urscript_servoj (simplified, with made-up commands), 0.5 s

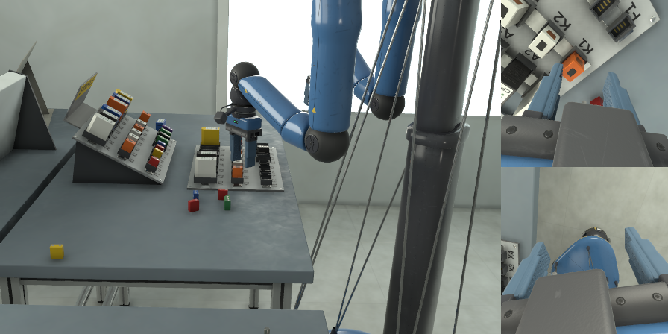R joints 31 -5 130 0 -113 4, 364 -384 143, 17 -10 -98, -57 -82 -2, 94. L joints -20 -9 121 1 -112 -89, 351 113 74, 0 -1 -100, -94 34 0, 52. Torso joints 766. Base. Camera -440 1363 588, 49 -80 -34, -85 -53 4
right: servoj([0.5379, -0.0920, 2.2746, 0.0038, -1.9804, 0.0703])
right: rq_move(0)
left: servoj([-0.3566, -0.1519, 2.1160, 0.0090, -1.9633, -1.5592])
left: rq_move(115)
set_torso([0.766])
set_base([0.000, 0.000, 0.0000])

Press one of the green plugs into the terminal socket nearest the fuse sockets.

right: servoj([0.5366, -0.0917, 2.2738, 0.0025, -1.9798, 0.0710])
left: servoj([0.0810, -0.3219, 2.2213, 0.0000, -1.9037, -2.4979])
set_base([0.000, 0.000, 0.0001])
